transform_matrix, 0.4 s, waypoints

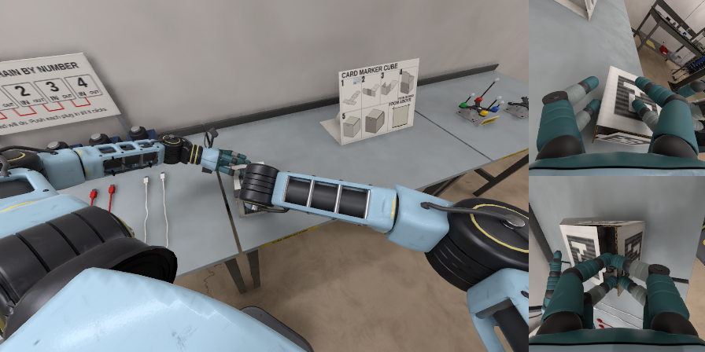R 386 228 128, 39 34 -86, -65 -56 -52, 0, tips 19 -12 130, 19 0 124, -19 10 130, -19 -6 130. L 470 325 125, 53 -76 -38, -59 -65 48, 47, tips 19 32 131, 19 -32 131, -19 -32 131, -19 31 131. Base. Head 30 50. Camera 118 41 600, 56 32 -77, 50 -87 0
right matrix: 0.653 -0.649 0.391 0.386 -0.758 -0.560 0.336 0.228 0.001 -0.515 -0.857 0.128; gripper: 0.000; thumb: 0.019 -0.012 0.130; index: 0.019 0.000 0.124; middle: -0.019 0.010 0.130; ring: -0.019 -0.006 0.130
left matrix: 0.612 -0.585 0.531 0.470 0.029 -0.655 -0.755 0.325 0.790 0.478 -0.384 0.125; gripper: 0.047; thumb: 0.019 0.032 0.131; index: 0.019 -0.032 0.131; middle: -0.019 -0.032 0.131; ring: -0.019 0.031 0.131
base: 0.000 0.000 0.000
head: 0.523 0.872

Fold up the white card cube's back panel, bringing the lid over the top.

right matrix: 0.653 -0.651 0.387 0.387 -0.758 -0.559 0.336 0.228 -0.002 -0.513 -0.859 0.124; gripper: 0.004; thumb: 0.019 -0.010 0.130; index: 0.019 0.010 0.130; ring: -0.019 -0.004 0.129
left matrix: 0.576 -0.620 0.533 0.463 -0.028 -0.667 -0.745 0.318 0.817 0.414 -0.402 0.126; middle: -0.019 -0.028 0.131; ring: -0.019 0.030 0.131
head: 0.522 0.872
